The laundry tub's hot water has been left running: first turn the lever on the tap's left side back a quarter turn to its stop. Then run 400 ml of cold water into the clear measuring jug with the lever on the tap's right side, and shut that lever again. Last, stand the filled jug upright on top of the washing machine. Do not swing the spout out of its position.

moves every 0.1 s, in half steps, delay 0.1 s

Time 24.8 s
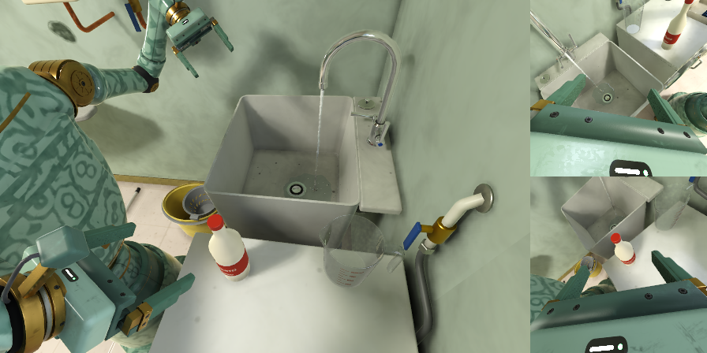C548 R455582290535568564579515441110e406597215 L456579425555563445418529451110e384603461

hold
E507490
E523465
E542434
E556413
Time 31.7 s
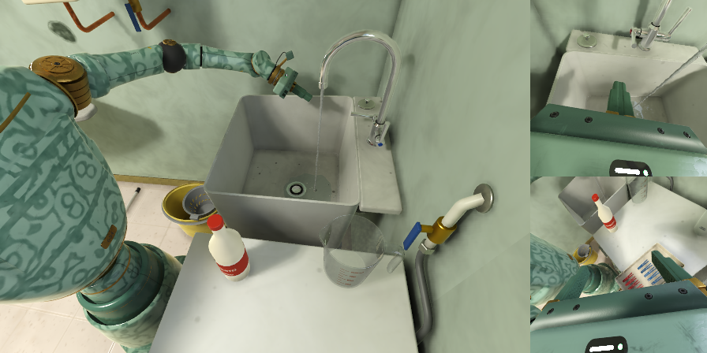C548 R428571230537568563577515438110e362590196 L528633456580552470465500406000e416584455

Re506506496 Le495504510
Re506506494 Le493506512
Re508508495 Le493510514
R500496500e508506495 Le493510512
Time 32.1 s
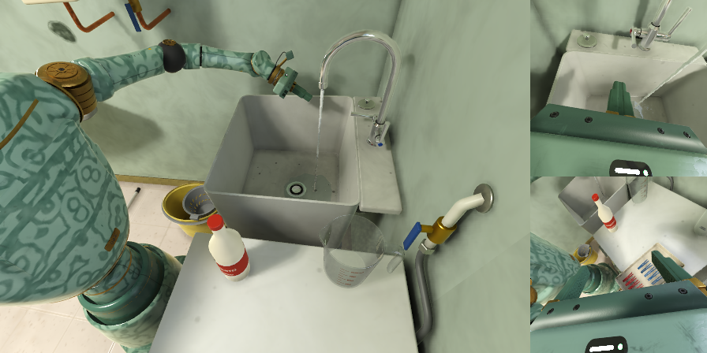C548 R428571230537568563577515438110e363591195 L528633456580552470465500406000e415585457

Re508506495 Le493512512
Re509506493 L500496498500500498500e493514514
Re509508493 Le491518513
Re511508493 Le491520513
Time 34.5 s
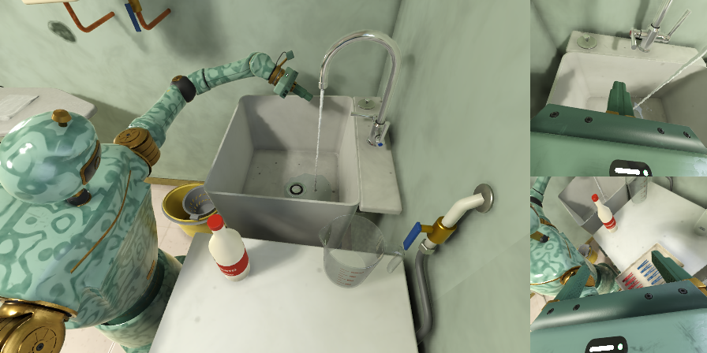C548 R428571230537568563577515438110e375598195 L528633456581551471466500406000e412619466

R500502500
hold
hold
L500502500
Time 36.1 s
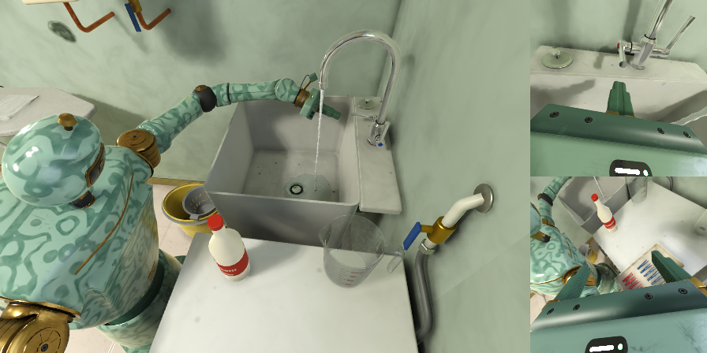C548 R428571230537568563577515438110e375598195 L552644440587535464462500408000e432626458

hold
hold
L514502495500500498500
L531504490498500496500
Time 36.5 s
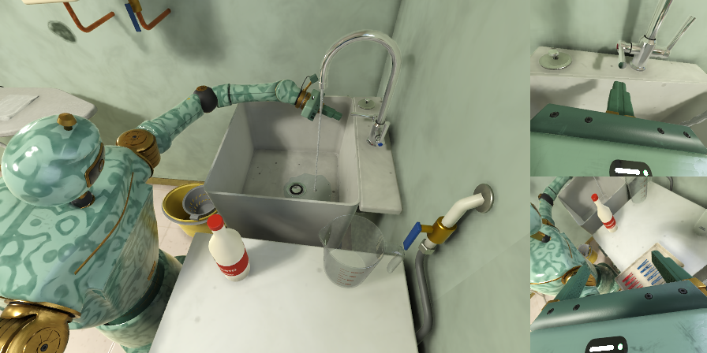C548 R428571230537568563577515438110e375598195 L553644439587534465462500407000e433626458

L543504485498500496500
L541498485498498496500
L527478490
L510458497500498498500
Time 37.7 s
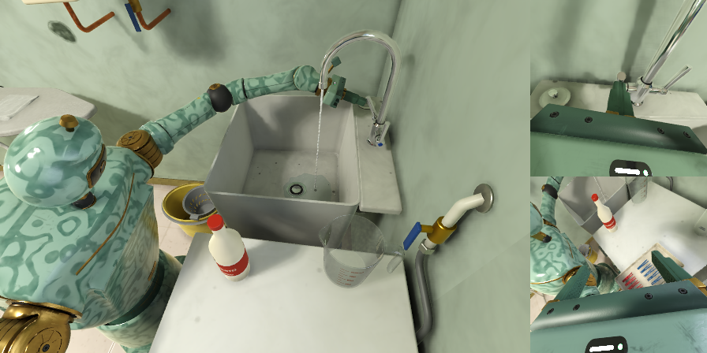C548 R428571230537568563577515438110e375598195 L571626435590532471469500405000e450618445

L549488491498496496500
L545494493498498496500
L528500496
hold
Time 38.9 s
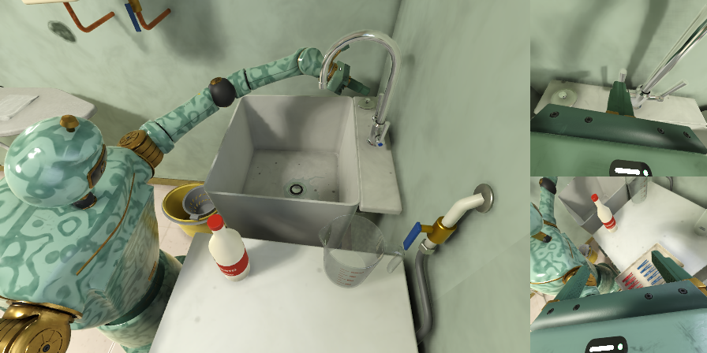C548 R428571230537568563577515438110e375598195 L566618439584549476474496403000e450608444

L394480519507500539500
L389484506510504537500
L384492496512506537500
L382498492514508537500
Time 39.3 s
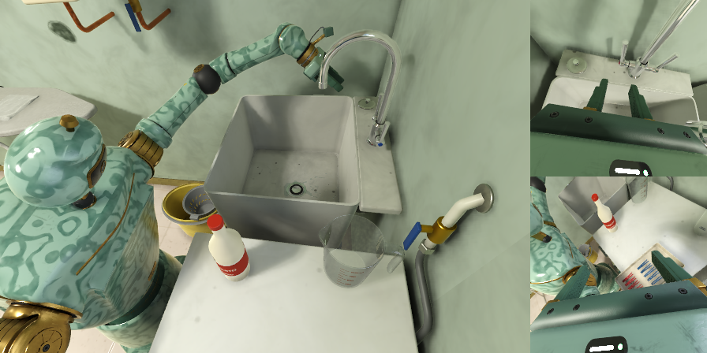C548 R428571230537568563577515438110e375598195 L544614441569569479475496403038e438602452

L378500490514510537500
L381500484514512535500
L390498466514512535500e473504514
L406494445512510533500e494504504
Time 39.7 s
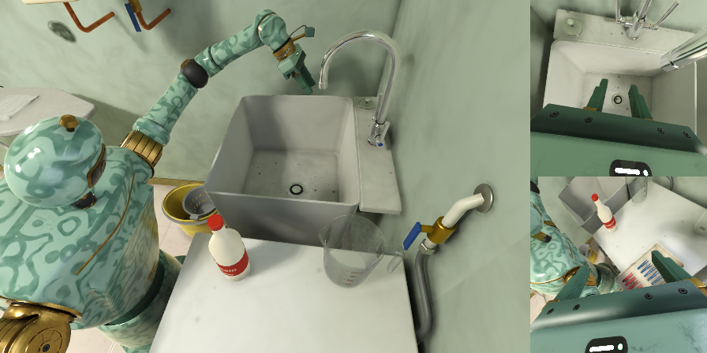C548 R428571230537568563577515438110e375598195 L520614438549585483469499405038e429601457

L439494418508508525500e515498491
L475492398503508516500
L502492388499508508500
L516492387498506504500
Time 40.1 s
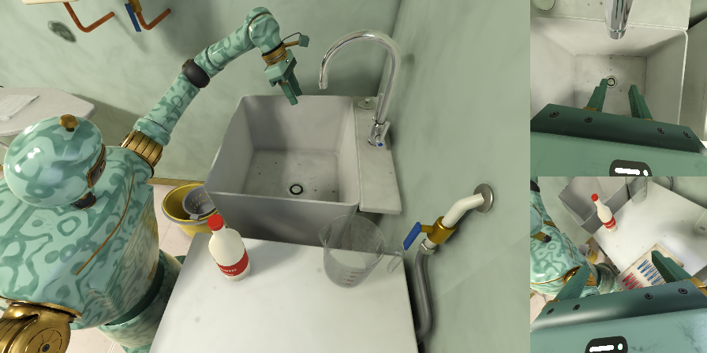C548 R429571230537568563577515438110e375598195 L513612419538591484464499407038e434598453

L522492389498504502500
L524490389498504502500
L524490389496504502500
L523490391496504500500
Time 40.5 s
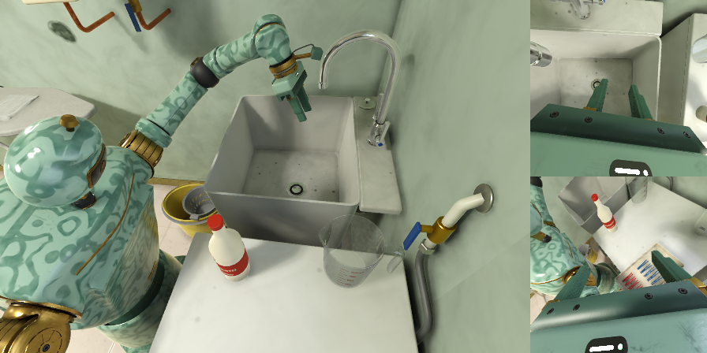C548 R428571230537568563577515438110e375598195 L517610396536592482462497408038e445594443

L523492391496504500500
L523490391498504500500
L523490391498504500500
L523490391496504500500
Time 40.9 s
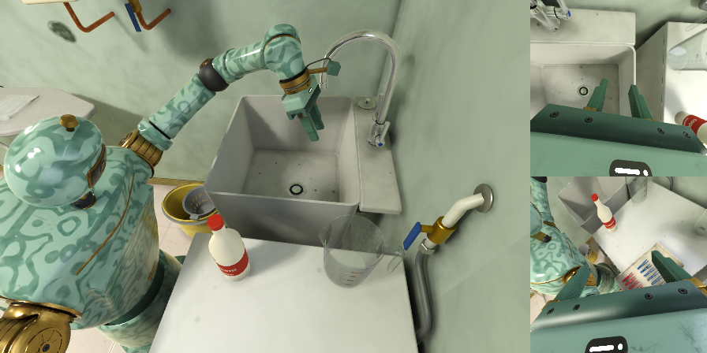C548 R429571230537568563577515438110e375598195 L522609373535592480460495409038e455590428

L523490391496504500500
L523492391
L523498391498502498500
L523504393498502498500
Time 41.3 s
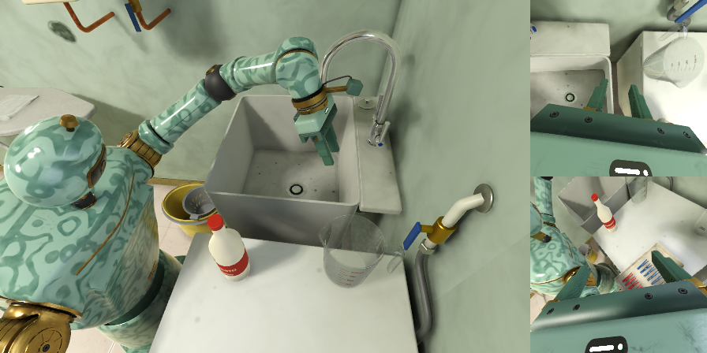C548 R428571230537568563577515438110e375598195 L528608347534591477457493410038e463587409

L523514395
L523520401498502500500
L517520421
L512514447
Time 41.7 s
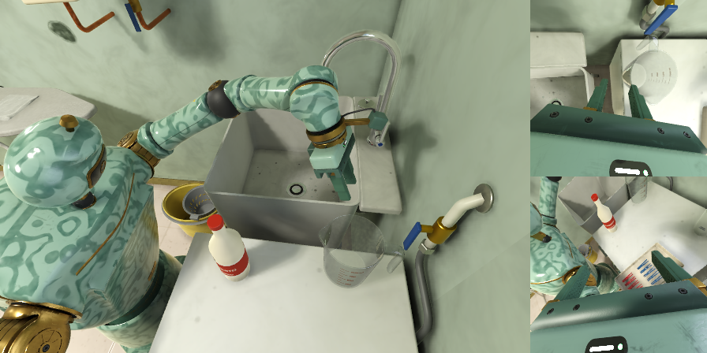C548 R429571230537568563577515438110e375598195 L532612330533592476456492410038e466588390

L506508474
L503502492500500498500
L500498502
hold
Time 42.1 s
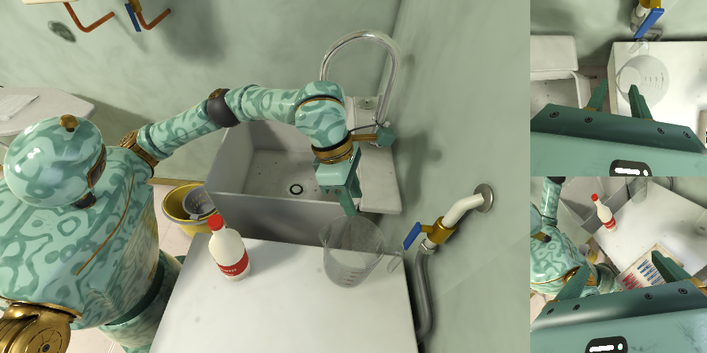C548 R428571230537568563577515438110e375598195 L533613326533591476456493410038e466589386

hold
hold
L504514496
L509530493
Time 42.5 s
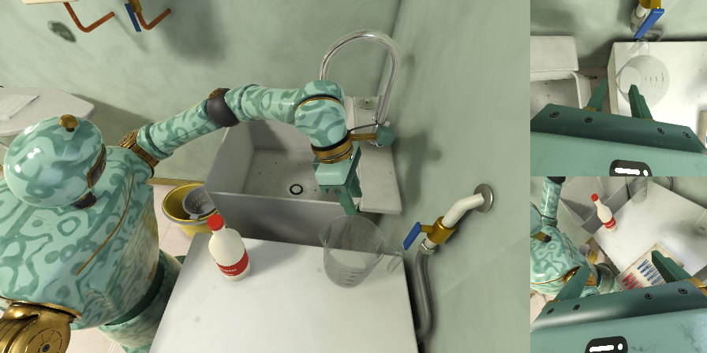C548 R428571230537568563577515438110e375598195 L533615326533591476457493410038e467590387

L513544489
L513546489
L513546489
L513544489
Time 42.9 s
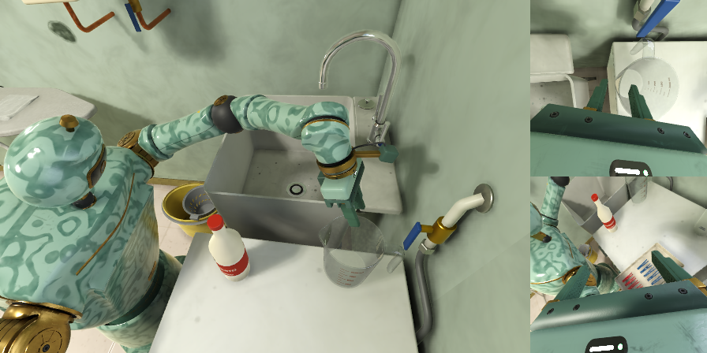C548 R428571230537568563577515438110e375598195 L536624323533591476457493410038e469595385

L511542491
L509538491
L504522494
L502506498
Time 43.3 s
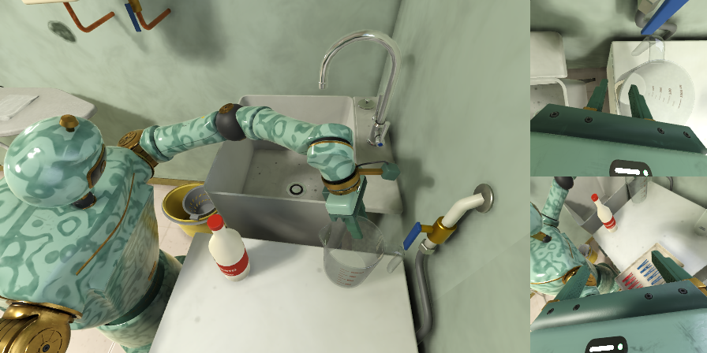C548 R429571230537568563577515438110e375598195 L538631322533591476457493410038e470599384

hold
L498498500500500500494
hold
L498498500500500500494
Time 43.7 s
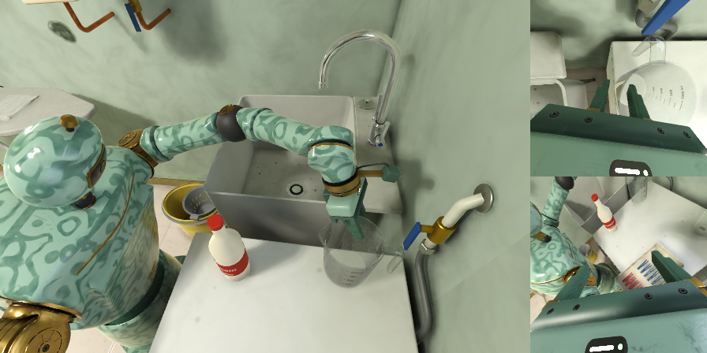C548 R429571230537568563577515438110e375598195 L538631322533591476457493410026e470599384

hold
L500498502500500500494
hold
L498500500500500498494
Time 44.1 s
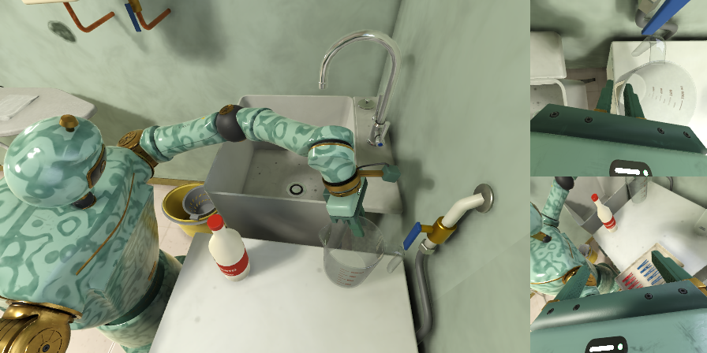C548 R429571230537568563577515438110e375598195 L538631322533591477457493410014e470599384

hold
L498498502500500500495
hold
L500498500500500500497
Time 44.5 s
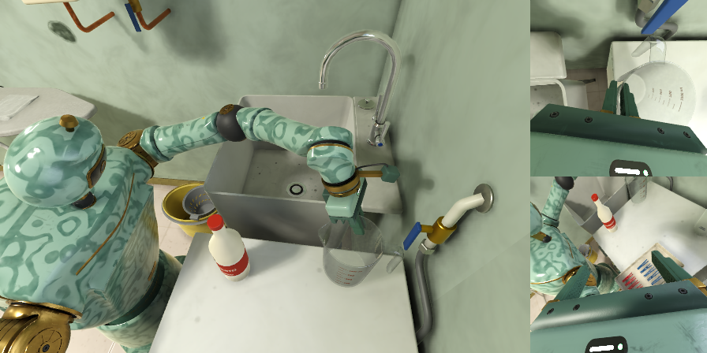C548 R428571230537568563577515438110e375598195 L538631322534591477457493410006e470599384

hold
hold
hold
L488492505
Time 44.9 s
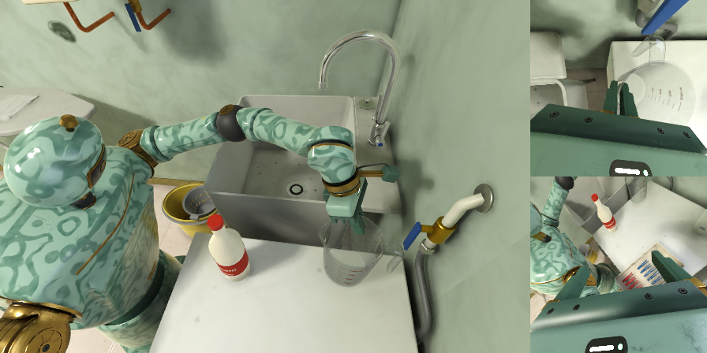C548 R429571230537568563577515438110e375598195 L538631322534591476456493410006e470599384

L477486510
L469474518
L466464524
L468454530
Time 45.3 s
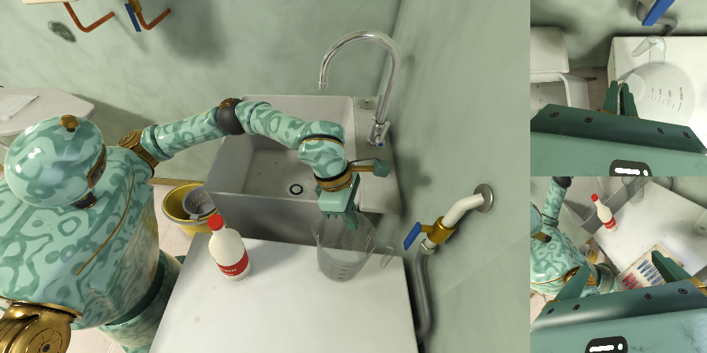C548 R429571230537568563577515438110e375598195 L532626326534591477456494410006e469597391

L472450532
L476454530
L482464523
L491478513
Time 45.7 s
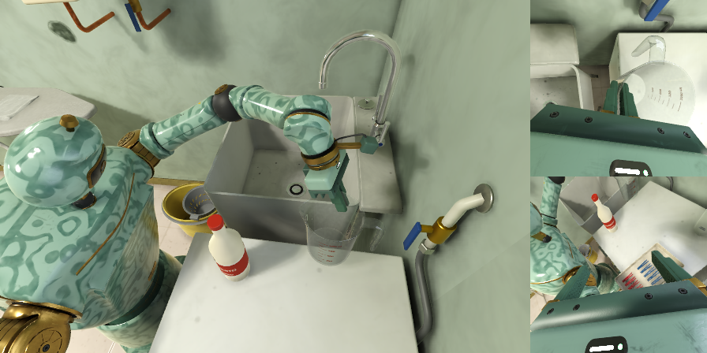C548 R428571230537568563577515438110e375598195 L528619331534591477456494410006e467592398

hold
L498496502
hold
hold
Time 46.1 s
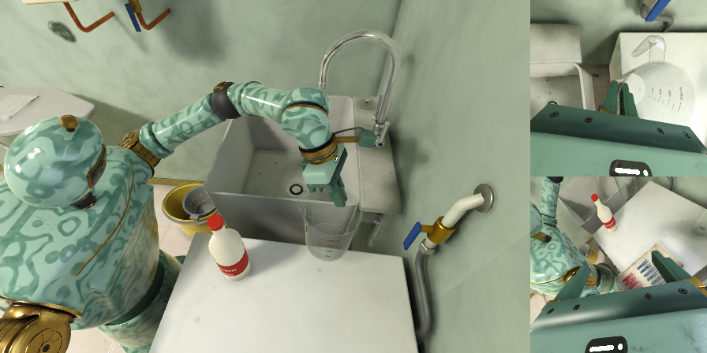C548 R429571230537568563577515438110e375598195 L528618332534591477456494410006e467591398

Le496490502
Re500500500 L498496500498500502500e488474503
Le484466499
L498494500498500500500e482466501
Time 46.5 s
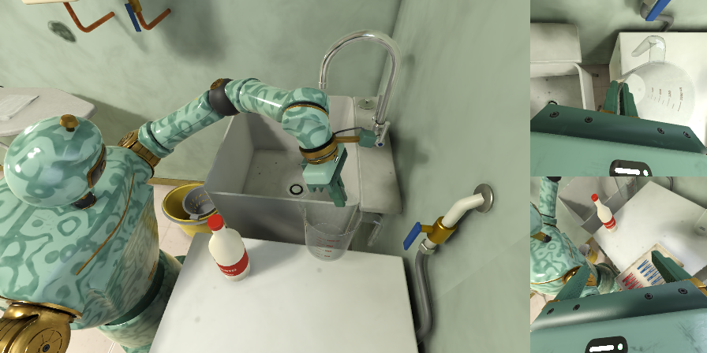C548 R429571230537568563577515438110e375598195 L528618332533591477456493410006e465587398

Le484472501
hold
hold
hold
